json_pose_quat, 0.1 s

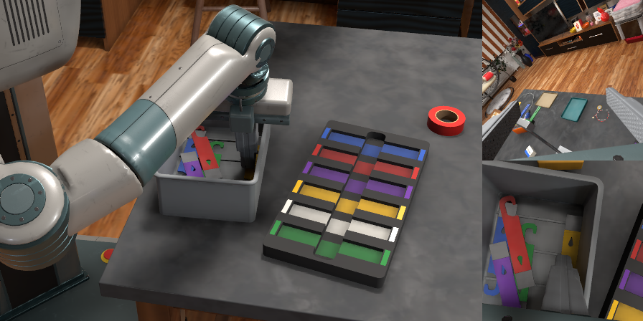R 379 253 24, -20 20 -96, 71 70 0, 0. L 472 441 449, 94 1 -34, -15 -89 -43, 128. Camera 1078 -298 738, -62 47 -63, 62 79 -1
{"right": {"position": [0.379, 0.253, 0.024], "rotation": [0.130, -0.383, -0.913, -0.055], "gripper": 0.000}, "left": {"position": [0.472, 0.441, 0.449], "rotation": [0.138, -0.796, 0.192, -0.558], "gripper": 0.128}}

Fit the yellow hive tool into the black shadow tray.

{"right": {"position": [0.371, 0.247, 0.022]}, "left": {"position": [0.473, 0.441, 0.449]}}
